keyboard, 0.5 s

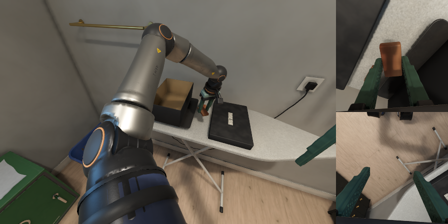R 263 209 76, 0 100 0, -42 0 91, 80. L 193 435 534, -4 98 19, -97 1 -26, 34. Camera 1402, 0 64 76, 100 0 0

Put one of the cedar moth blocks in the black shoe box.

L> a36 r89 w11 x7
